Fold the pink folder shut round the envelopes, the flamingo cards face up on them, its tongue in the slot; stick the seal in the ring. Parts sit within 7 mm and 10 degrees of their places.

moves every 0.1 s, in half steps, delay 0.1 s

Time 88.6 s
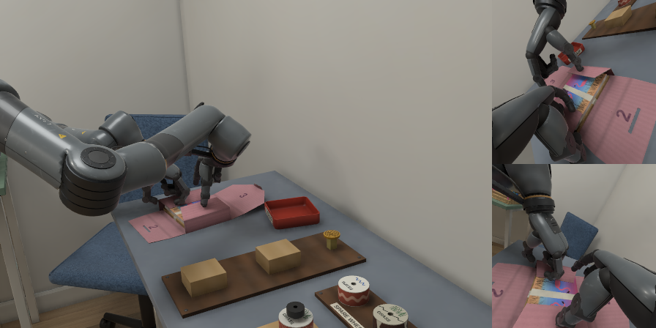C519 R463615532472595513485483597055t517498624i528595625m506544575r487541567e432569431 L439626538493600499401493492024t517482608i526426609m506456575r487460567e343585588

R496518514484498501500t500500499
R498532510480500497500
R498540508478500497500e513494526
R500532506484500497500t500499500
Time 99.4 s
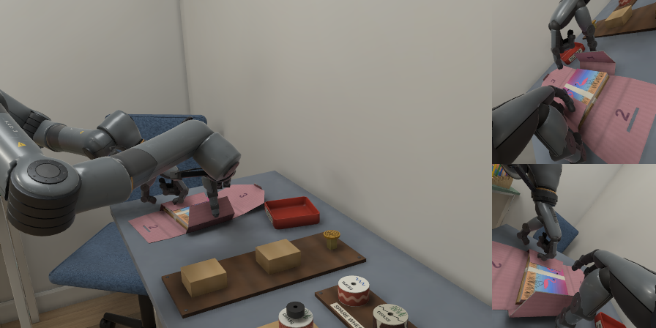C519 R472617517498594535496465594058t516496624i528597625m506544575r487540567e419569413 L438625538493600499401493491024t517482608i526426609m506456575r487460567e343585588

R496518506 Li500494503
R500506504500500500500
hold
hold
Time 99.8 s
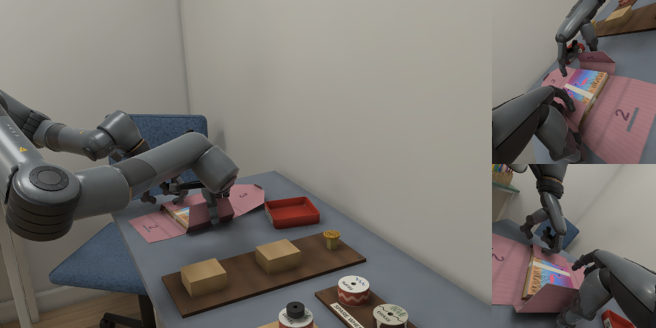C519 R472620518498593536496464593058t516496624i528597625m506544575r487540567e419570413 L438625538493600499401493491024t517482608i526426609m506456575r487460567e343585588

hold
R498500506
R494500512
R493500516498498500500
R493500518496496502500t501499499
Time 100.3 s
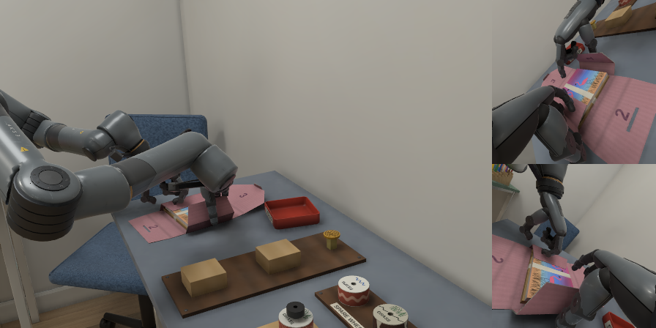C519 R470620520498594535496465593058t516496624i528597625m506544575r487540567e420570414 L438625538493600499401493491024t517482608i526426609m506456575r487460567e343585588

R493498518492494506500
R493500518490494508500t501500500
R493500520488494508500
R493502520486494508500t501502501
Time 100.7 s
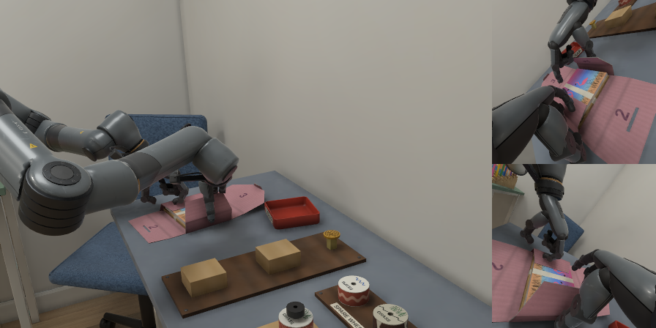C519 R468620523492595529493471595061t516493623i528597625m506544575r487540567e424569418 L438625537493600499401493491024t517482608i526426609m506456575r487460567e343585588

R495504520486494508500t501503501
R495504518488494508500t501504501
R494504514492496506500t502505501
R496502510494496504500t502506501
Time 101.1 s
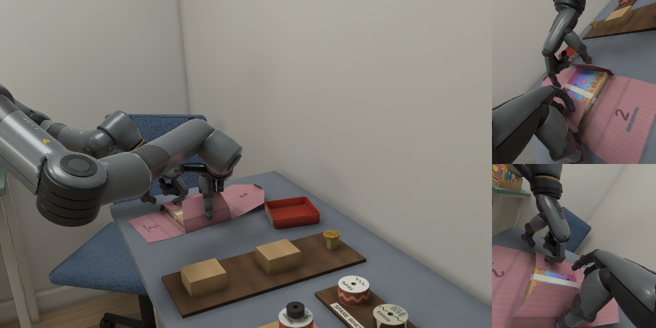C519 R466620526486597520490478597062t516492623i528597625m506544575r487540566e427569423 L438625537493600499401493491024t517482608i526426609m506456575r487460567e343585588

R500498506492496506500
R502492506490496508500t502507501
R498492510488494510500t502507501
R495494518486494510500t502506501
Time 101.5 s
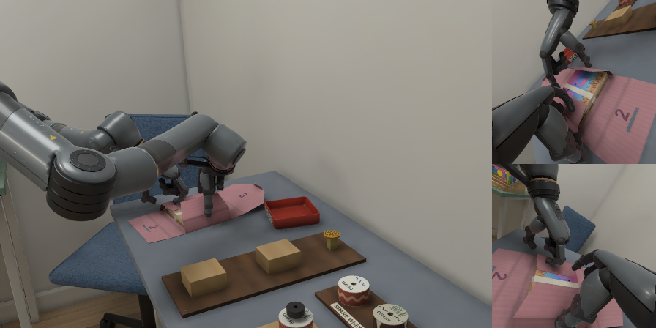C519 R466619527480597513487484598058t517496623i528597625m506544575r487540567e431568427 L438625537493600500401493491024t517482608i526426609m506456575r487460567e343585588

R493502522484494511500t501505501
R491508524484494509500
R491514522480496505500t500502501
R493518520478498501500t500501501
